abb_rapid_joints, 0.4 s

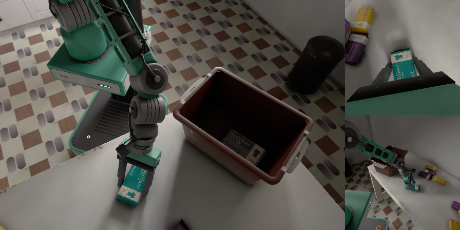R joints -56 11 44 83 31 22 45, 482 333 21, 54 -5 -84, -10 -100 0, 71. Torso joints 444. Camera 663 499 769, -52 -14 -84, -28 96 1
MoveAbsJ [-55.9,10.9,44.1,83.5,30.6,21.6,45.1], vmax, fine, tool0;
g_MoveTo 71.1;
Set_torso [444.2];

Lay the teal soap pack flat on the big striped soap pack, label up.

MoveAbsJ [-55.9,11.0,44.0,83.4,30.6,21.6,45.1], vmax, fine, tool0;
g_MoveTo 55.6;
